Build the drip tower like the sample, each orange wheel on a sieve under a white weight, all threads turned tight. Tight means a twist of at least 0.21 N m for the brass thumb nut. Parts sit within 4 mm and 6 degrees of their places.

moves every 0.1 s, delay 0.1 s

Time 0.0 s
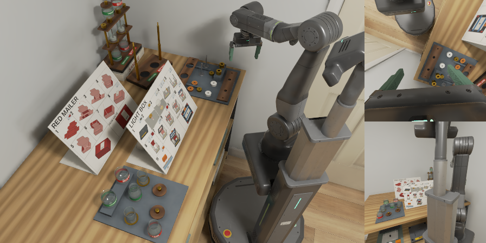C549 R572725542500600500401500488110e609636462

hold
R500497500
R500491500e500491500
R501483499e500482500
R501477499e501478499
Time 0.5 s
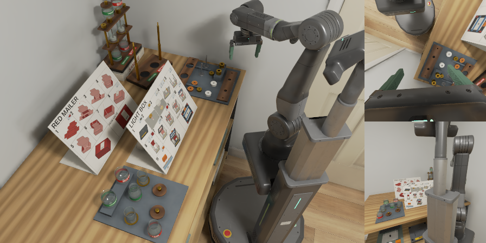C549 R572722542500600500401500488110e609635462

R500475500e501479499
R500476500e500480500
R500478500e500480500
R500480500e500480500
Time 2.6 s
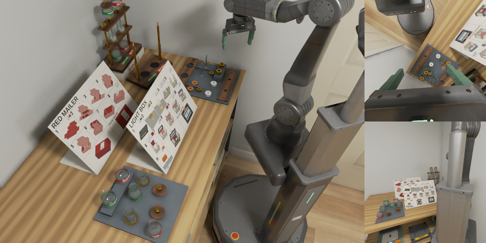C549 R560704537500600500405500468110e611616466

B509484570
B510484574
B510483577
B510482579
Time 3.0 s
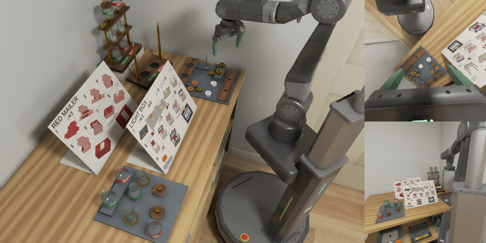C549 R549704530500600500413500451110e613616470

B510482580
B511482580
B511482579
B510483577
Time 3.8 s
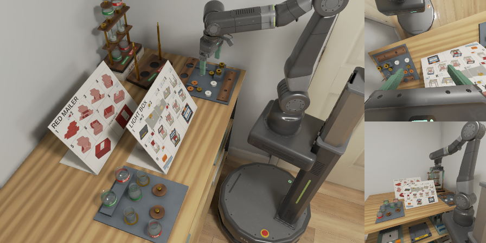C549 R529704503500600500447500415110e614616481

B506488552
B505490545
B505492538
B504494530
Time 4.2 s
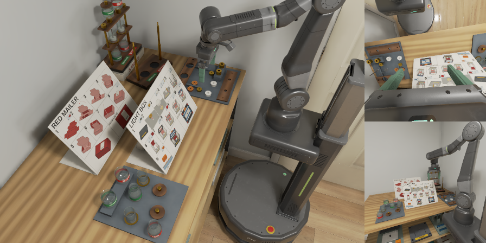C549 R526704493500600500461500408110e613616485

B503495521
B501497511
hold
hold
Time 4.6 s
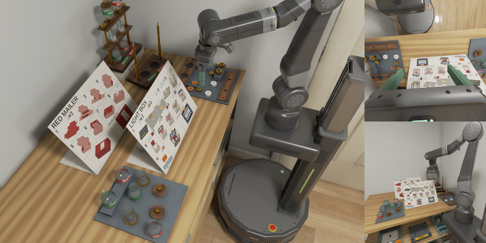C549 R525704490500600500466500406110e612616487

hold
hold
R497500507500500500460
R492500516500501501500
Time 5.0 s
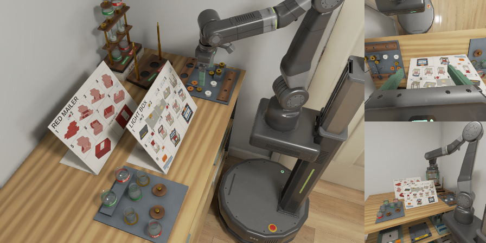C549 R525704490500600500466500406110e612616487

R486501527501502502500
R480501536501502502500
R475501545501502502500
R471502553502503503500
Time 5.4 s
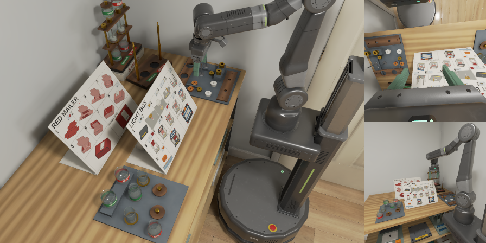C549 R517704503498600501463500407074e606616487

R470502556502503503500
R470502556502503503500
R470502556502503504500
R470502556502503504500
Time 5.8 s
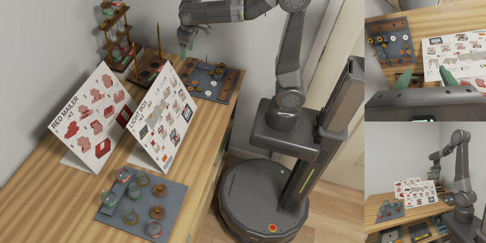C549 R504706528494600502459500409070e591618491

R469503555502503503500
R468505554503504503500
R467509552503504504500
R466512550502503504500
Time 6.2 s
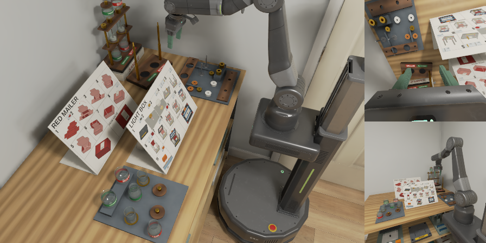C549 R490708552489599505454500411070e575624501

R464517548502503504500
R463521546502503504500
R463527541502503503500
R464533536503503503500
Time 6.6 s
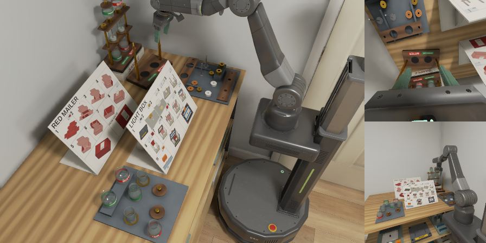C549 R474716573485599508450499413070e558635513

R468541530503503504500
R474547524502503504500
R481548517
R487548511
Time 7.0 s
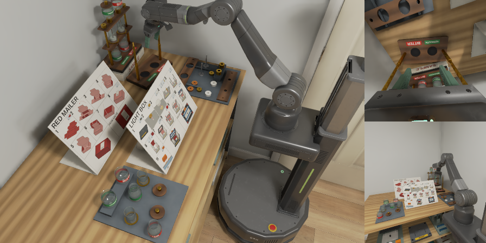C549 R461735586482598511447499415070e543650523

R492548506
R494548504
R497545502
R499541501
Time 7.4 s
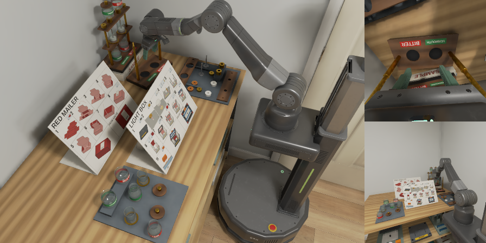C549 R457757589481598511447500415070e535662528

R500530500
R500519500
R501508499
hold
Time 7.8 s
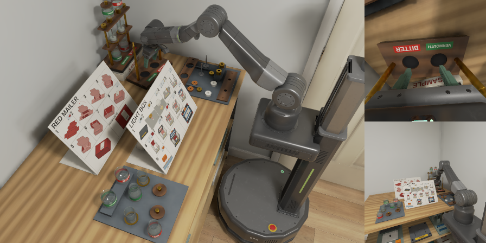C549 R457769590481598511447500415070e532668530

hold
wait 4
R501498499
hold
hold
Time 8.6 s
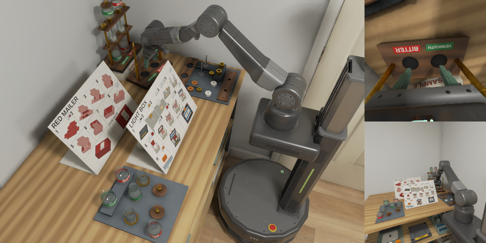C549 R457769589481598511447500415070e532668530

hold
R500506500
R499514501
R498520502501501500500
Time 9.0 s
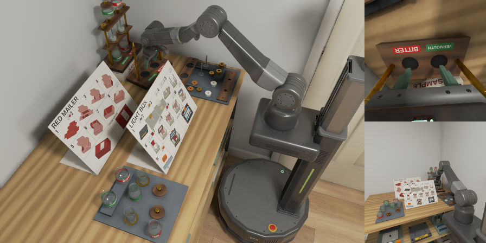C549 R457771589481598511447500415070e531669530

R498522502
R499520501
R500514500
R501507499
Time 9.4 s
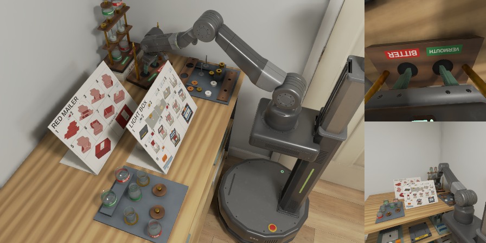C549 R456780591481597512446500416070e528675532

hold
R501499500500500500460
R501499500500500500460
R500499499500500500460
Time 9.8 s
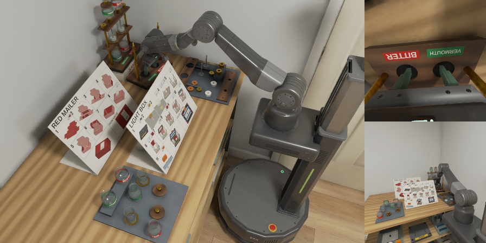C549 R456781591481597512446500416070e528676532

hold
R501499499500500500460
R502500498500500500462
hold
hold
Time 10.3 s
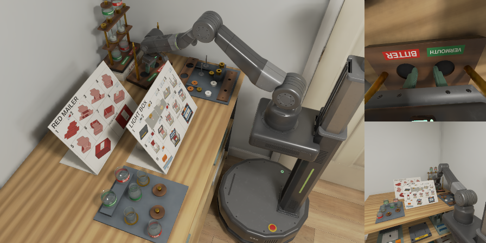C549 R455781591481597513446500416038e528676532

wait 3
R503500497
R504500496
R505500496
R506500495
R507499494
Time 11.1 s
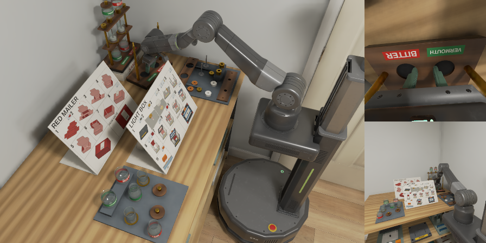C549 R455781591480597513446500416038e528675532

R509500493499500499500
R510500492
R512500491
R514500490
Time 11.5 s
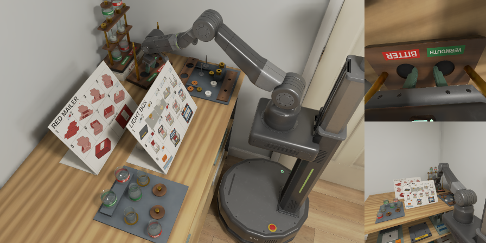C549 R456781591479597514446500416038e529674532

R515500490
R501498498500500500500
hold
hold
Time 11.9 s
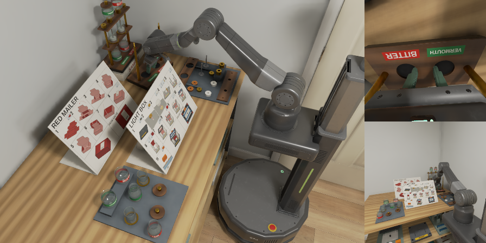C549 R457781590478596514446500416038e529673531

hold
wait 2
R502498498
R503498497
R506498496
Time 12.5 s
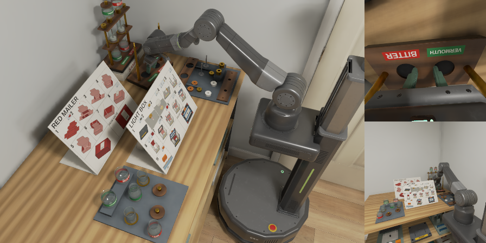C549 R457781590478596514446500416038e529673532

R508498494
R510498493
R513498491
R516499489
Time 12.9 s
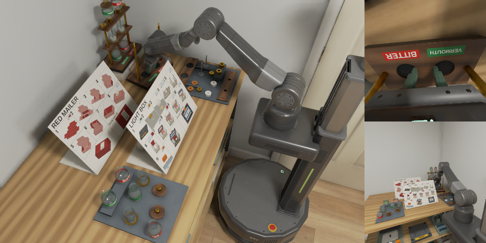C549 R457781590476596515446500416038e530671531

R517499488
R518499488
R519499487
R517500489
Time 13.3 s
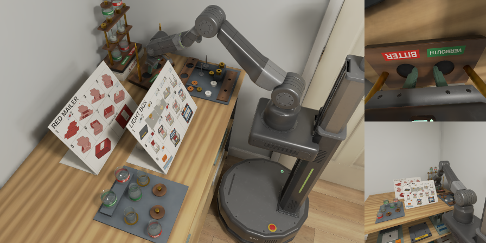C549 R459781588475595516446500416038e531668530

R513500491
R511500492
R512500492
R513500491
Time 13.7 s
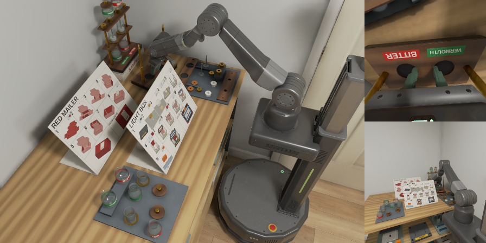C549 R463781586475596516446500416038e533666529

R514500491
hold
hold
hold
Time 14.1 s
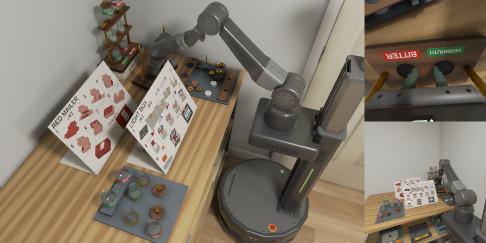C549 R463781586474595516446500416038e533665529

hold
R510500493
R512500492
R513500492
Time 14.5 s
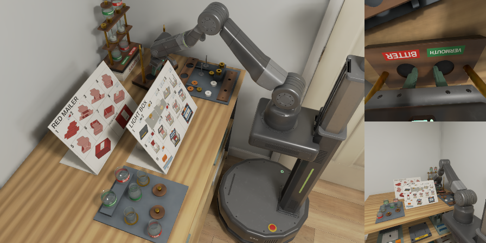C549 R464780585475595516446500416038e533664529

R512501492
R512501492
R510501493
R508501495
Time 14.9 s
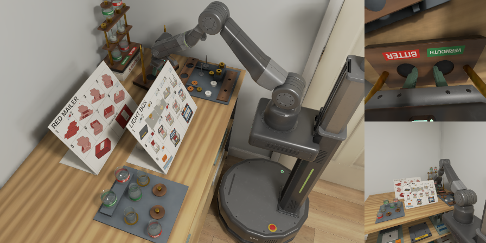C549 R465780585475595516446500416038e534664528

R505501497
R503501498
R502501499499500498522
R501501499
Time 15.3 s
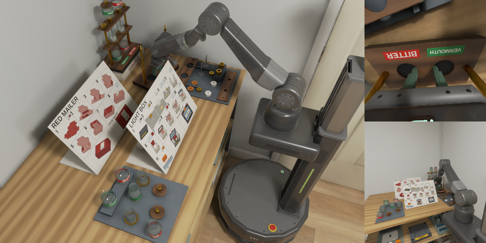C549 R465780584476596515446500416038e533665529

hold
hold
hold
hold
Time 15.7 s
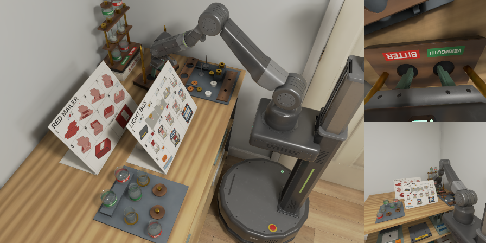C549 R465781584477596514446500416060e533665529

hold
hold
hold
R500499500
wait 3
R501492499
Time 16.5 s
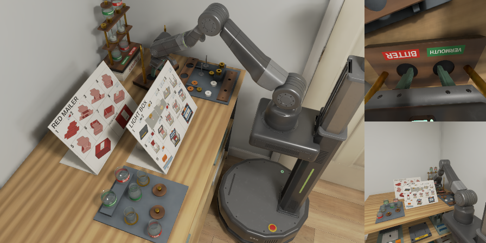C549 R465781585478596514446500416060e533666529

R501483499
R501472499
R501463499
R502452498
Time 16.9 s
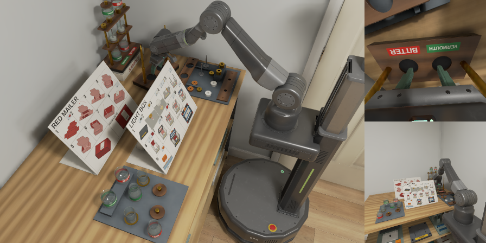C549 R465774585477596514446500416060e535662528

R502443497500500500493
R503439494
R505440492
R507441489499501499500
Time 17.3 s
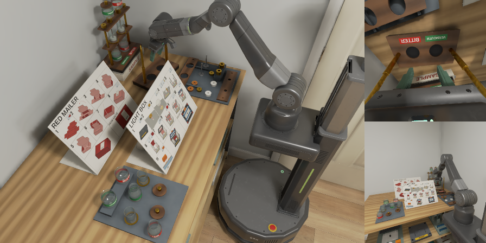C549 R466751583477596515446500416053e543650523

R509442485
R513444478499502499500
R517448472499503499500
R521457464499503498500
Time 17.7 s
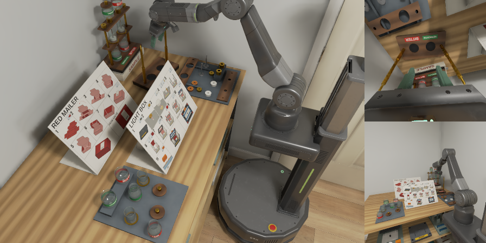C549 R470725577478597514445500417053e553639516

R523466456499503498500
R522475449499503498500
R519483445499504498500
R515492442499504498500
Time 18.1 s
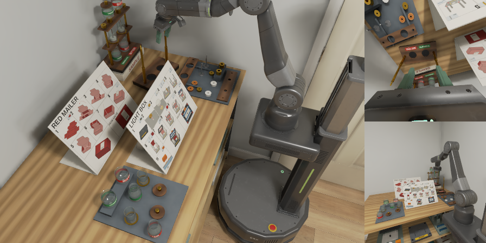C549 R479709558481597514441500419053e567628504

R512498440498504498500
R509503439498503498500
R507506439498503498500
R505509439498504499500
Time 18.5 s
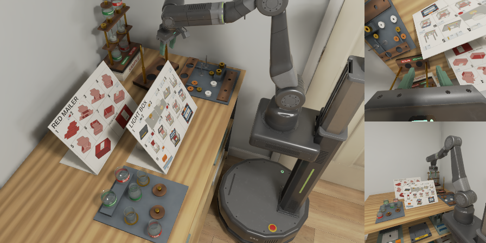C549 R484708532485598513436500423053e576623493

R505510440498504499500
R505511440498503499500
R504512440498503499500
R504511440498503498500
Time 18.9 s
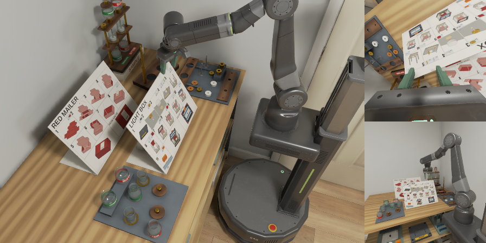C549 R486712505487598512432500427053e579621485

R504511440497503498500
R504511440497503499500
R504511440498503499500
R504511440498503499500
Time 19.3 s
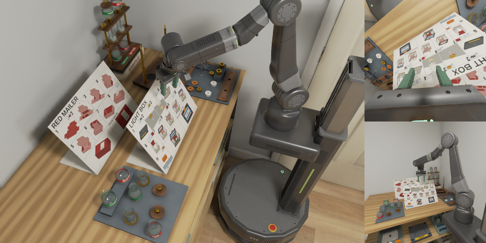C549 R487718478490599510428500430053e578622477

R503511441498503499500
R503511441498503499500
R504511440498504499500
R504511440497504499500
